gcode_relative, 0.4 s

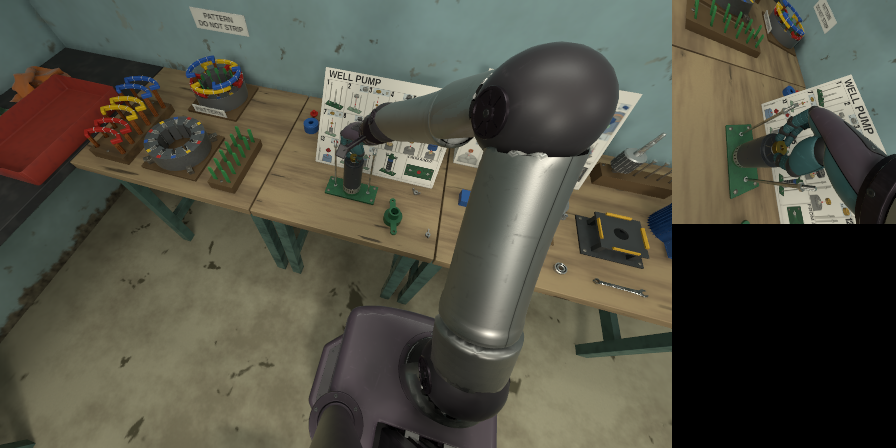R 550 281 174, 10 -9 -99, 63 78 0, 16, tips 14 32 124, 24 62 125, 6 63 125, -10 42 56, -22 42 51. Base. Head 17 61. Camera 5 174 776, 46 14 -88, 29 -96 0

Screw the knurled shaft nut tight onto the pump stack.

G91 G1 X0.5 Y0.7 Z-0.1 A0.1 B0.1 C-24.9 S0.8
